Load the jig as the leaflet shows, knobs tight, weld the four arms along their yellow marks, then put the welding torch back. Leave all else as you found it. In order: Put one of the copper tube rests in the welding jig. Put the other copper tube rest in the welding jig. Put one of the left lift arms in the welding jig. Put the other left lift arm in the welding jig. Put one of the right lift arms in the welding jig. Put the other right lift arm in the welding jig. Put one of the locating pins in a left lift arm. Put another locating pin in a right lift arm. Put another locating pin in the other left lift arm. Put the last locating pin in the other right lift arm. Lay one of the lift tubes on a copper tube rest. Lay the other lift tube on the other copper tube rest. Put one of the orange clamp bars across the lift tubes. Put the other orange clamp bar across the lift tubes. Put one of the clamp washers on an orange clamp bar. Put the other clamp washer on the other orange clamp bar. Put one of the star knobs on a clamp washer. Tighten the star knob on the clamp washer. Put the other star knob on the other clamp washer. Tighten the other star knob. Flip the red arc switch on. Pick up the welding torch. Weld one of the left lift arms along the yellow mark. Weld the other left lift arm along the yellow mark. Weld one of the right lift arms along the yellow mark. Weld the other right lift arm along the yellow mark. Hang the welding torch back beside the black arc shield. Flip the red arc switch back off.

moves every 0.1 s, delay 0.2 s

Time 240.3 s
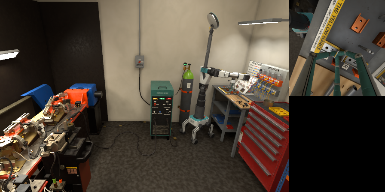C521 R870733913496600500600504497002t500491700i505505700m495505700e864648826

Rt500501500i500500501m500500501
Rt500499500i501500500m499500500
Rt500499500i501500500m499500500
Rt500498499i502501499m499500499
Rt500498499m498501499
Rt500495500i506503500m494502500
Rt500497501i507503501m494502501
Ri507503501
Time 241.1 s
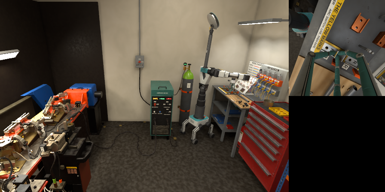C521 R870733913496600500600504497009t500487699i508506699m492506699e864648826

Ri506502501m496501501
Ri504501501
Rm497501501
Rm497501501
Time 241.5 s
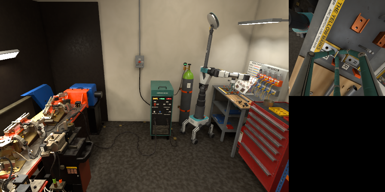C521 R870733913496600500600504497017t500486700i514508699m487507699e864648826

hold
Ri501500501
hold
R498497500t500497500i503501501m495503501
R498482494499501500500t500494499i506503500m492505500
R497467484499504500500i507503500m492505500
R494466465499510500500t500497500i502501500
R491476446499518500500i499500499m499500500
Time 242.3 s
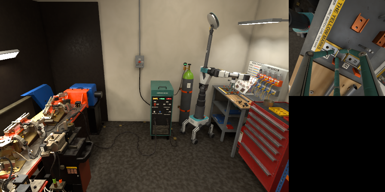C521 R870729912496600500600504496030t500480699i519511700m481511699e863646824

R489489433499523500500i498499500m503498500
R490494428499525499500i498500500
R489496427499526499500
R489497427499526499500
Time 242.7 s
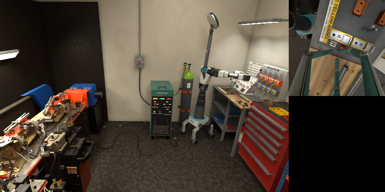C521 R867723893497600500597503475029t500479700i518510700m481511700e852644806

R488497426499526500500
R488497426499526500500
R488496426499526500500
R489496427499526499500
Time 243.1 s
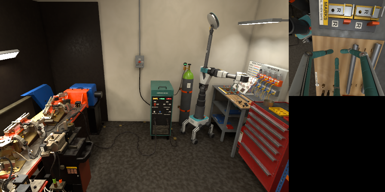C521 R864723869497600501586503448028t500479700i518510700m482510700e833643787

R489496427498526499500e425498463
R489497426498526499500e424500469
R489497426499526500500e426501476
R489497426499526500500e428501481
